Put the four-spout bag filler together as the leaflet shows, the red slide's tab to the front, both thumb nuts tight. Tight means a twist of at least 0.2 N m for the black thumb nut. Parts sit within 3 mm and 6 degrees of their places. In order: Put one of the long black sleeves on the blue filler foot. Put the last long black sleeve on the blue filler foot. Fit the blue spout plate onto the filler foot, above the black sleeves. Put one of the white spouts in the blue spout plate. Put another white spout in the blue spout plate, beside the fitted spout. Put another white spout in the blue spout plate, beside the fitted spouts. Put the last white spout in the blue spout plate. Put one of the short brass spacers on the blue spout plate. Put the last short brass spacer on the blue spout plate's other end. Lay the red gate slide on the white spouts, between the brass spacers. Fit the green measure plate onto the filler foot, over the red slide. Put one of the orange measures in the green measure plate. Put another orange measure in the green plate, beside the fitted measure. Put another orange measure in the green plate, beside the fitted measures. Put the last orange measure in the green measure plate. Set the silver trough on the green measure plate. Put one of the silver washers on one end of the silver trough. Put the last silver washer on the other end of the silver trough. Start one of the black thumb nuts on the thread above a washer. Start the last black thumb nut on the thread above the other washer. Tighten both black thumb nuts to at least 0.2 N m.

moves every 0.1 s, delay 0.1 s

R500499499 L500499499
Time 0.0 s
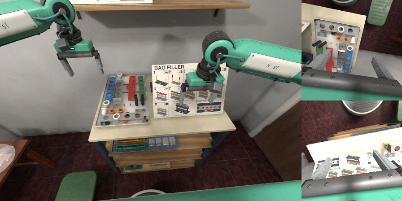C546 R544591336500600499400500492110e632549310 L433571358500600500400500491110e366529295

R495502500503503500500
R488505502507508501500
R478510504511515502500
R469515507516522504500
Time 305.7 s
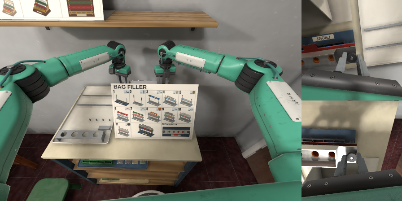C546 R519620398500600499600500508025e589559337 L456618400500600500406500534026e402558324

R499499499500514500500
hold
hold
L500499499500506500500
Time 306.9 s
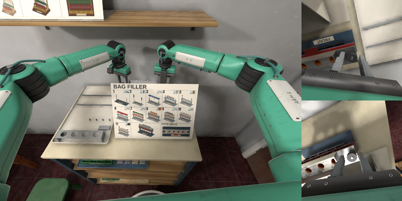C546 R519620398500600499597500477040e588559337 L456618400500600500410500543040e402558324

R501498498 L499497499
R501491498 L499490498
R503483496 L497482496
R510478489 L490478488e488488495
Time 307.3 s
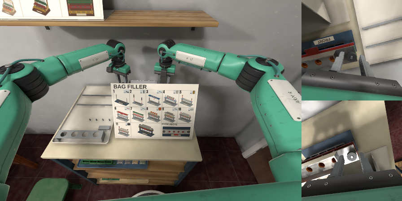C546 R519617398500600499597500477040e589558336 L455615400500600500410500544040e402557323

R517477482 L481478479e475487489
R522480477 L473483471
R524486475 L470488467
R520491480 L469492467
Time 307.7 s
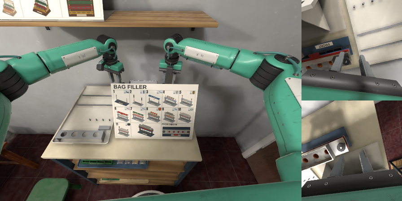C546 R526610391500600500597500477040e598554334 L447608391499600501410499544040e391552319

R514493486 L471493469
L478494476
R502499497 L485496483
L493498491
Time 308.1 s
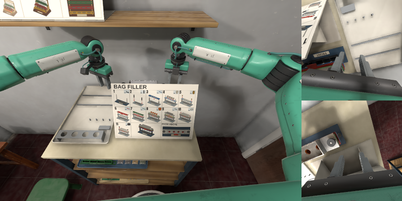C546 R531607386500600500597500477040e606553330 L436606380500600501410499544040e376551309

hold
R501499499
hold
hold
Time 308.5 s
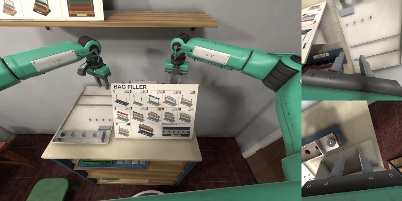C546 R531608386500600499597500477040e606553330 L435606378500600500410499543040e374551308

hold
hold
hold
hold
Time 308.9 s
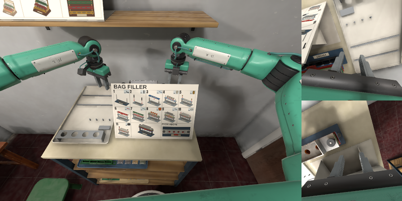C546 R531608386500600499597500477040e606553330 L435606378500600500410500543040e374551308

hold
hold
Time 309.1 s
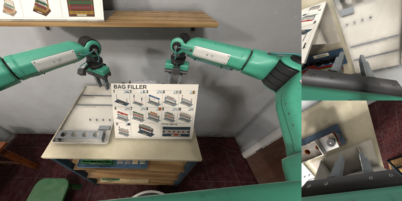C546 R531608386500600499597500477040e606553330 L435606378500600500410499543040e374551308

hold
hold
R500499499
done
